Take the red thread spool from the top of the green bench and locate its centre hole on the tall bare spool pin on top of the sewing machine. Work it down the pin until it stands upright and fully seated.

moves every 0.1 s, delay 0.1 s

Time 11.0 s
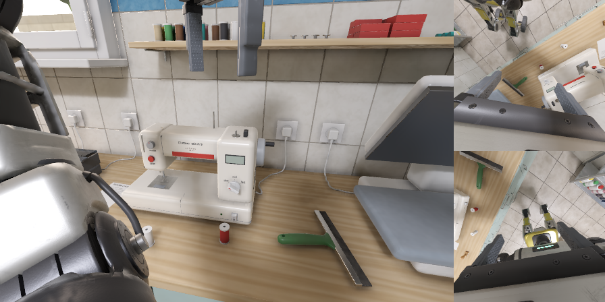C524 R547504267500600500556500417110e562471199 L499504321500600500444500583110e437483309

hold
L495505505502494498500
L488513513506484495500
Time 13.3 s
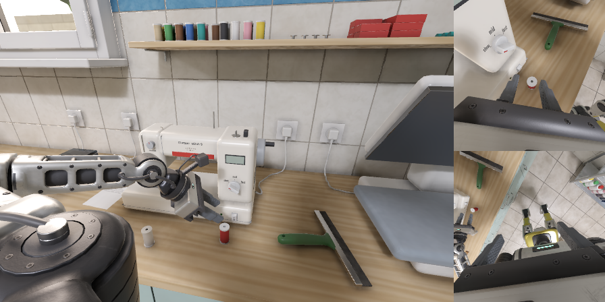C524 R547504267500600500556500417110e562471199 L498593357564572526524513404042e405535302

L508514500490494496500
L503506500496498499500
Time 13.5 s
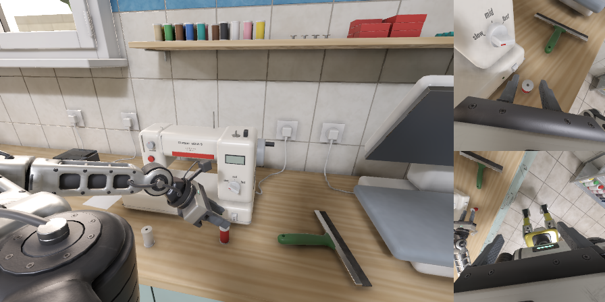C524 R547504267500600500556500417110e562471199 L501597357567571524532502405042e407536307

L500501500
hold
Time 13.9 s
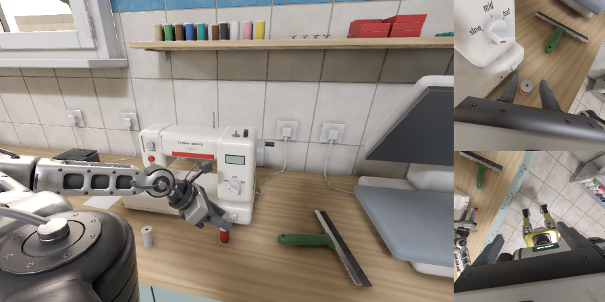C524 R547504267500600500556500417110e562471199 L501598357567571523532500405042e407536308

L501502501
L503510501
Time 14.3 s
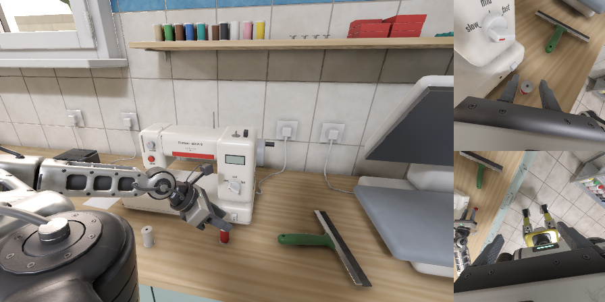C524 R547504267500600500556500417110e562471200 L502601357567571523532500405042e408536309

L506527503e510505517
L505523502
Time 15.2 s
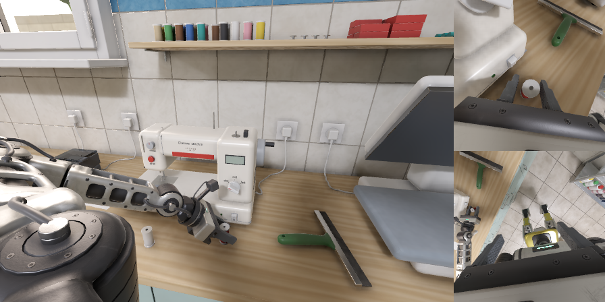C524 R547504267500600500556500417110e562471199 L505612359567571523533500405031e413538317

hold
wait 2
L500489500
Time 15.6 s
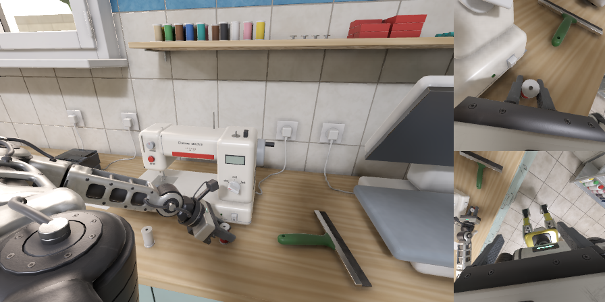C524 R547504267500600500556500417110e562471199 L505612359567571523533500405027e413538317

L500477500
L500464500
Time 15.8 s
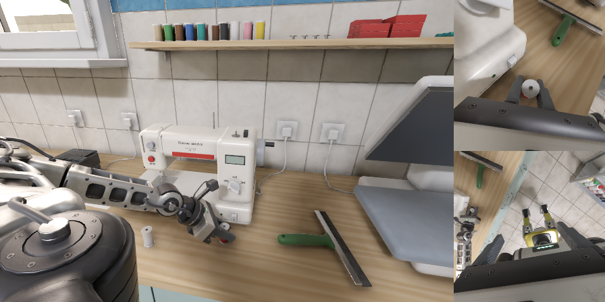C524 R547504267500600500556500417110e562471199 L505611359567571523533500405027e412537316

L500454501e491500484
L500449503500498500500e492501485
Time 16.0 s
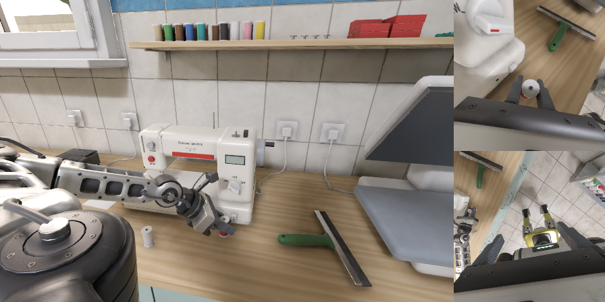C524 R547504267500600500556500417110e562471199 L505603359567571523533500405027e411536314

L500448503500495499500e494499488
L500448503500493500500e496498492
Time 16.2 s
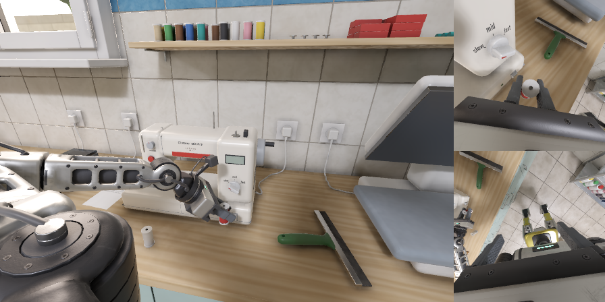C524 R547504267500600500556500417110e562471200 L505589359566571524535500406027e408536309

L500447504500492500500e499500497
L500448505500490500500
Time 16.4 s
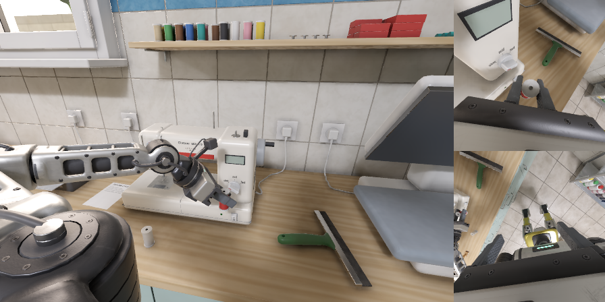C524 R547504267500600500556500417110e562471200 L505581360565571527538500408027e407536308

L500448506500488499500
L500448508500487500500
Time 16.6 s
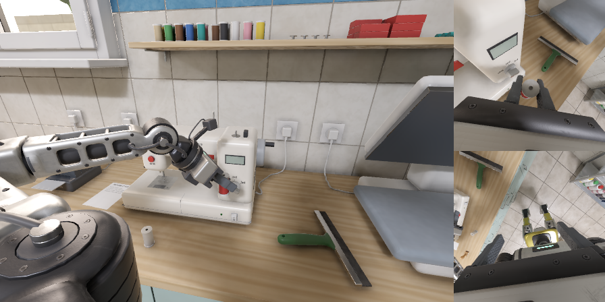C524 R547504267500600500556500417110e562471199 L505570361563571532545500411027e407536308

L500449511500487500500
L500451516500486500500e515498524
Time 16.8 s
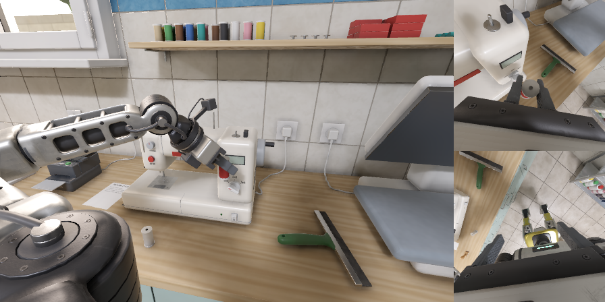C524 R547504267500600500556500417110e562471200 L504559362560571537553500415027e409535310

L500453522500486500500e520499529
L501457531501487500500e526499533
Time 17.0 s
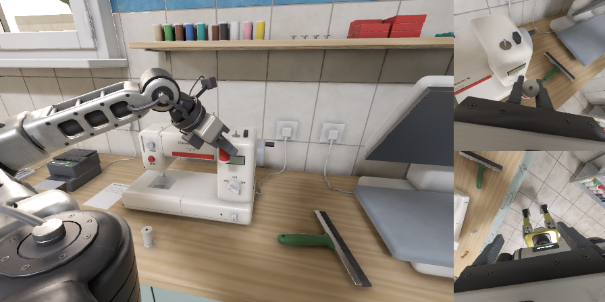C524 R547504267500600500556500417110e562471199 L504548365556571543561500421023e412534315

L501464538501488500500
L502473545500488500500
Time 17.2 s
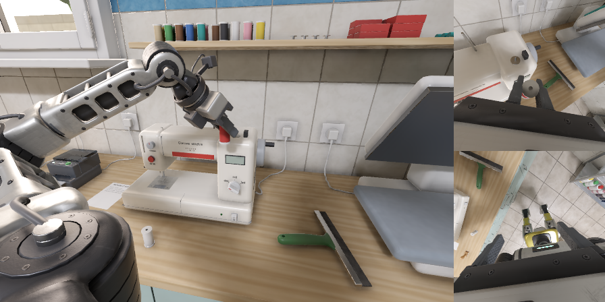C524 R547504267500600500556500417110e562471199 L505537374550571550570500429024e420534326

L502481548500490500500
L503489550501492500500
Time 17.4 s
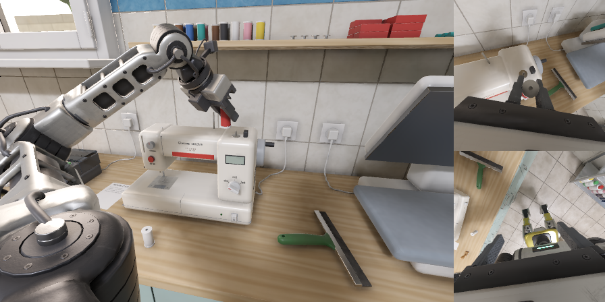C524 R547504267500600500556500417110e562471199 L505533381547571553575500434024e424534329

L503494548501494500500
L502498539501496500500
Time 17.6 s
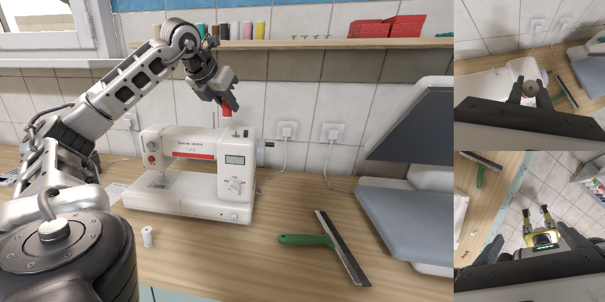C524 R547504267500600500556500417110e562471199 L505530391544571555579499438024e431535335

L501500527
L501500514
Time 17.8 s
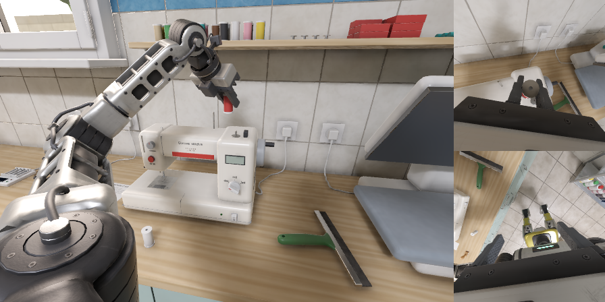C524 R547504267500600500556500417110e562471199 L506529400542571556581499441024e436535338

hold
hold
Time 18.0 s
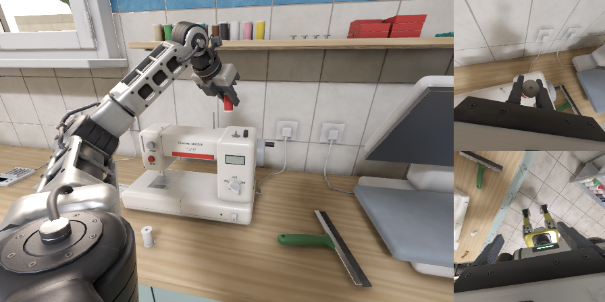C524 R547504267500600500556500417110e562471199 L506529403542571557581500441024e438536339

hold
L489498506
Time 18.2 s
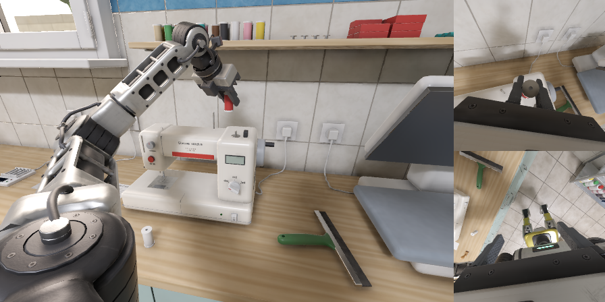C524 R547504267500600500556500417110e562471199 L506529404542570557581500441024e438536339

L480496512
L475498515
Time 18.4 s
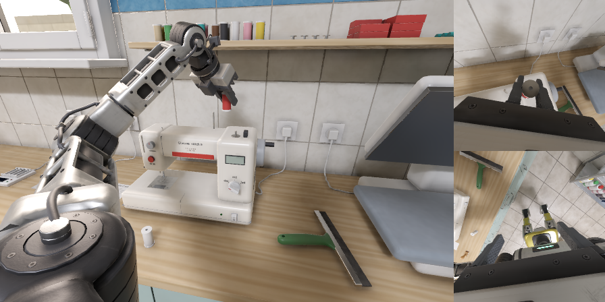C524 R547504267500600500556500417110e562471199 L503529405542571557581500441024e437536339

L477503515
L484505511
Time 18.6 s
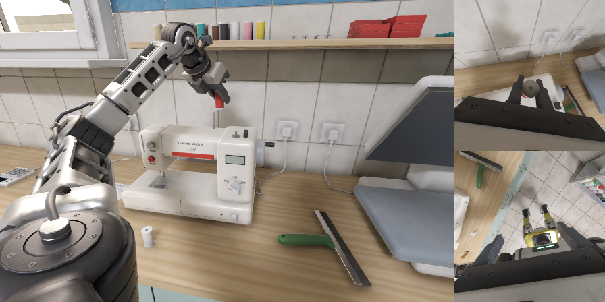C524 R547504267500600500556500417110e562471199 L498529408542571557581500441024e436535338

L491506506
L497506502
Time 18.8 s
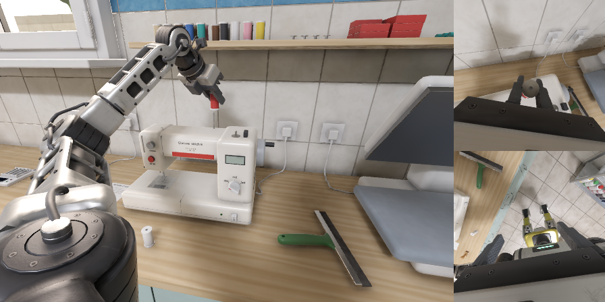C524 R547504267500600500556500417110e562471199 L495530410542571557581500441024e434535337

L499505500
L498503501
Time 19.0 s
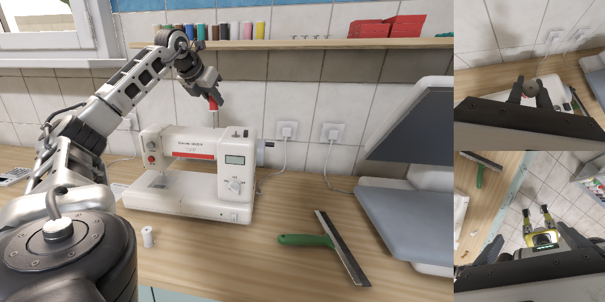C524 R547504267500600500556500417110e562471199 L495531411542571557581500441024e433535336

L497502502
L499503501
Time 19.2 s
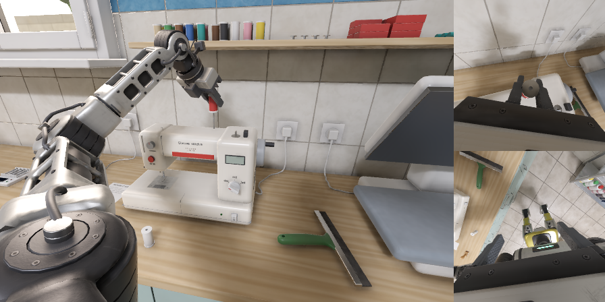C524 R547504267500600500556500417110e562471199 L494532411542570557581500441024e432535336

L501504499
hold
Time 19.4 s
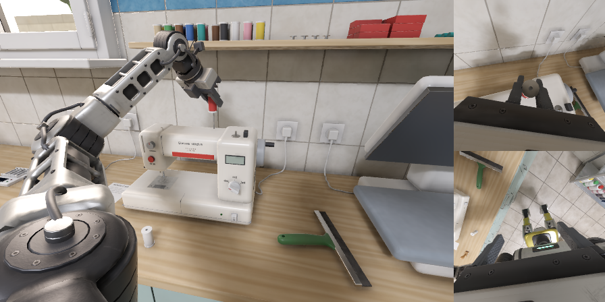C524 R547504267500600500556500417110e562471200 L494532411542570558581500441024e432535335

hold
L502503500
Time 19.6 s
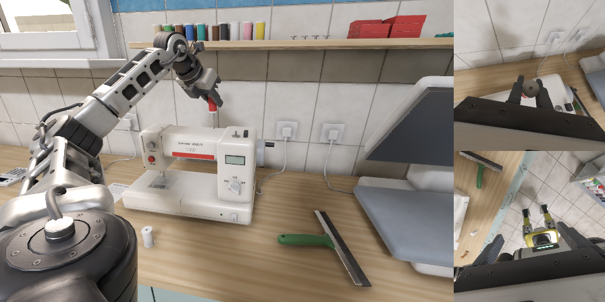C524 R547504267500600500556500417110e562471200 L494532411542570558581500441024e432535335

L503502501
L502502501
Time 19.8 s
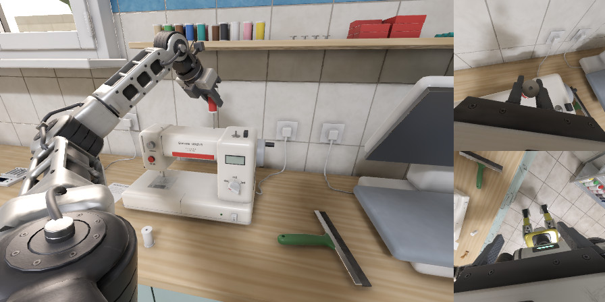C524 R547504267500600500556500417110e562471200 L494532411542570558581500441024e432535336

L500502501
L499502500
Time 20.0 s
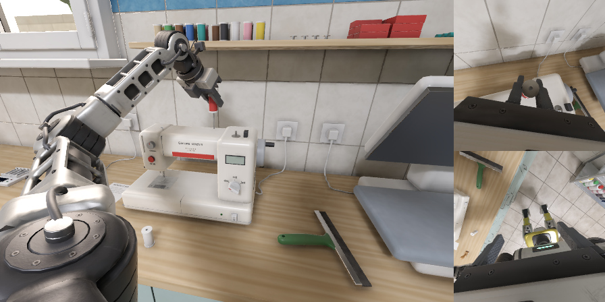C524 R547504267500600500556500417110e562471200 L494532411542570557581500441024e432535336

L498502499
L499502498
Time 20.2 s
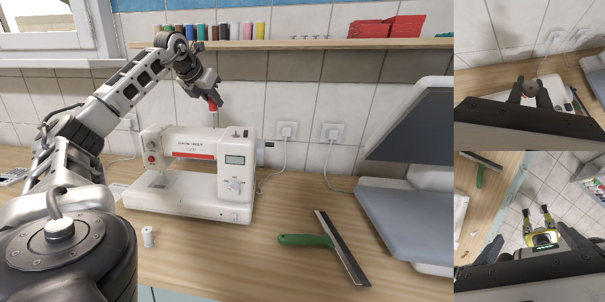C524 R547504267500600500556500417110e562471199 L494532411542570558581500441024e432535336

L500502497
L502502498
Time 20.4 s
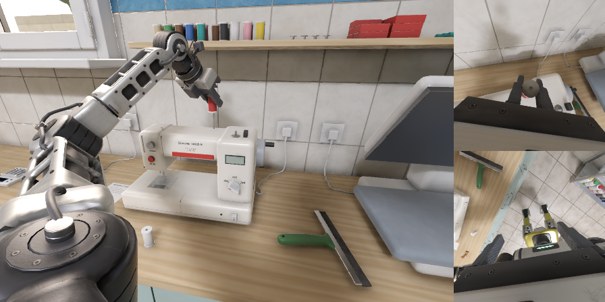C524 R547504267500600500556500417110e562471199 L494532411542570558581500441024e432535335

L504502499
L505502500
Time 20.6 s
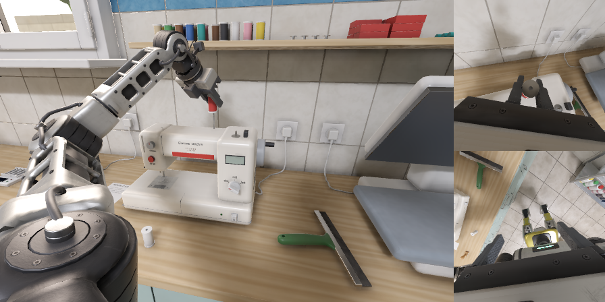C524 R547504267500600500556500417110e562471200 L494532411542570558581500441024e431535335

L504502501
L502502503
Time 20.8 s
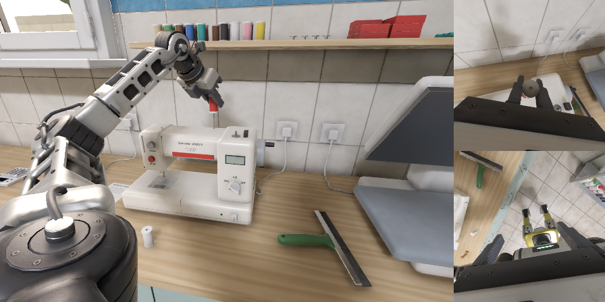C524 R547504267500600500556500417110e562471200 L495532411542570557581500441024e432535336

L501502504
L499503502
